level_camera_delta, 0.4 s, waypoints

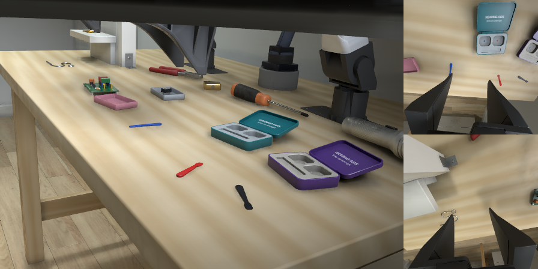R -282 84 1146, -1 100 1, 45 2 -89, 75. L -11 89 619, -1 100 -3, 45 -2 -90, 75. Camera 201, 2 31 95, 100 -6 0

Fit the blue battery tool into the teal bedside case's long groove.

L493504506500500500454
